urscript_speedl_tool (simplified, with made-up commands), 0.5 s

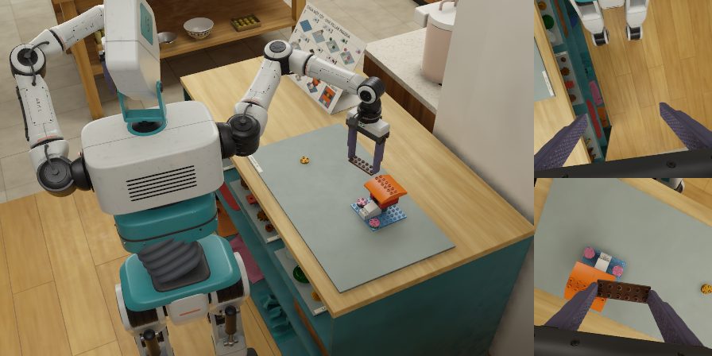R 261 1184 1392, -1 100 0, -66 0 75, 88. L -441 994 1559, 0 100 0, -95 0 -32, 128. Base. Camera 2165, -2 67 75, 100 3 0

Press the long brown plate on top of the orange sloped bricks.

right: speedl(in_tool([-0.048, -0.141, -0.003, -0.01, 0.00, 0.48]), a=5)
right: rq_move(98)
left: speedl(in_tool([0.000, 0.000, 0.000, 0.00, 0.00, 0.00]), a=5)
left: rq_move(0)
set_base([0.000, 0.000, 0.000])
